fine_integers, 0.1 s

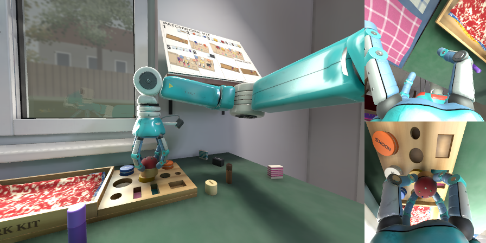R 476 -176 862, 5 -3 -100, -51 86 -5, 45, tips 0 -28 122, 29 0 122, 0 30 122, -29 0 123. L 441 251 968, 0 1 -100, 88 -47 0, 67, tips 0 40 124, 96 0 109, 0 -40 123, -96 0 109. Base. Head -36 2. Camera 152 -53 987, 81 -59 -4, -59 -81 0
47555,-17631,86158,-8235,29853,-630,4510,0,-2835,12231,2905,0,12234,0,3015,12246,-2936,0,12276,44080,25052,96837,-26881,-16191,-92,6651,0,3992,12355,9585,0,10883,0,-3999,12330,-9625,0,10857,0,0,0,-6273,350

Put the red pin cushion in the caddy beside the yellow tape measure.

45952,-19989,86214,-8208,29752,-835,4462,0,-2735,12219,2808,0,12215,0,2912,12225,-2833,0,12256,44067,25050,96846,-26882,-16190,-102,6623,0,4005,12354,9614,0,10858,0,-4010,12324,-9577,0,10839,0,-1,0,-6272,353
